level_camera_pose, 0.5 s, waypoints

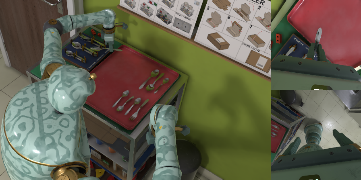R 151 1074 646, 0 100 0, 26 0 -97, 110. L -46 1253 1388, 11 99 -3, -2 -3 -100, 11. Base. Camera 2225, 5 75 66, 100 -7 0
R538768412500600500526500403110 L489813597511599497498497400011 B500500500

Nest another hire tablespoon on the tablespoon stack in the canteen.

L458815609514599493451501413008
